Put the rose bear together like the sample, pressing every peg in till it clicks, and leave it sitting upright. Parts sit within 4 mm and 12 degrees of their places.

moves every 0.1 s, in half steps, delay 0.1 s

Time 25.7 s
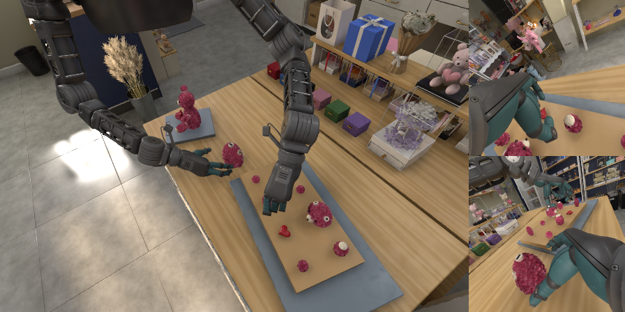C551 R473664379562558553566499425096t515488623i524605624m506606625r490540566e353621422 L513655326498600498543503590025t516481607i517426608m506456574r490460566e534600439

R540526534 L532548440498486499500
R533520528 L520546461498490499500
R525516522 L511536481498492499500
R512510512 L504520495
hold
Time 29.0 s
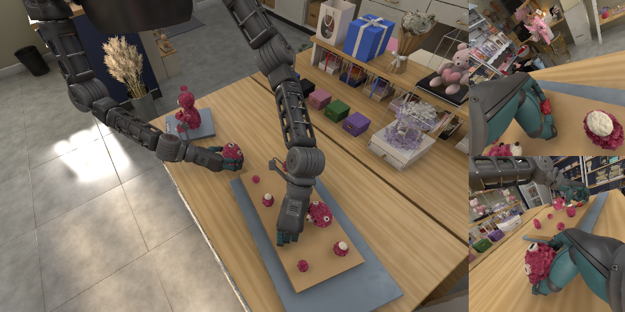C551 R482670386562558553566498425075t517503625i525592626m506594625r490542556e361622426 L518672315499600496535504594018t517478606i517433608m506456573r490460565e522601425

hold
Lm500500499
Rt501556485r500501499 L500498500m500500499
L500488500
L500474500r500500499
L502460501502496505500
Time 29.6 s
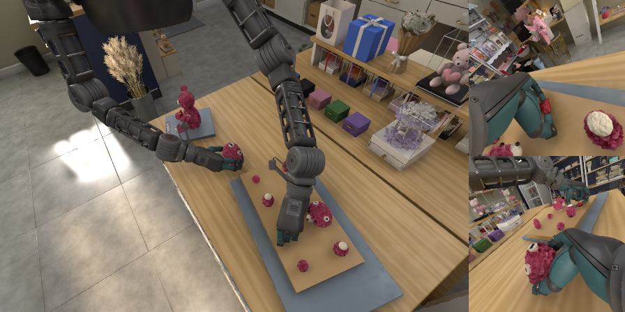C551 R482670386562558553566498425075t517503625i525592626m506594625r490543556e361622426 L518671315499600496535504594017t517476606i517433608m506456571r490460563e522601425

L501450503503490512500
L502444510507482519500
L501444516510478522500
L501452522512476526500
L500458524512476527500
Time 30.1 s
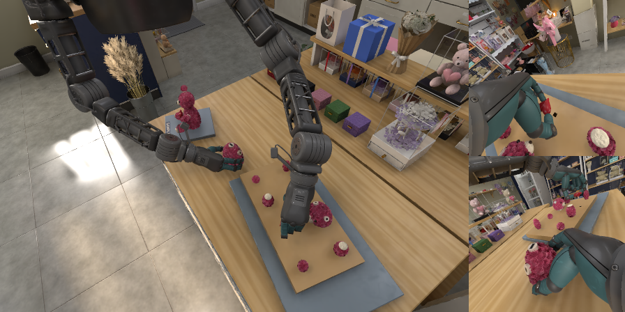C551 R482670386562558553566498425075t517503625i525592626m506594625r490543555e361622426 L518658317486599500521503598017t517476606i517433608m506456571r490460562e528600430

L498466528513476528500
Rt500556485 L500472529515476529500
L499476530516476527500
L498480532517476525500
L498482532519478526500
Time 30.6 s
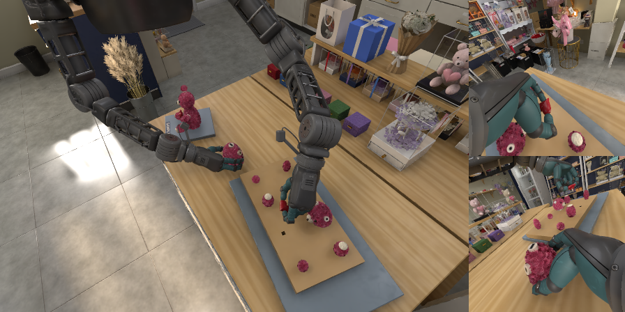C551 R482670386562558553566499424075t516502624i525592626m506594625r490543555e361622426 L517649324462592506500493600017t517476606i517433608m506456571r490460562e532601436

L498484532518478528500
L500486533519478526500
L497490536521480525500
L497492536523482526500
L497492536523480526500
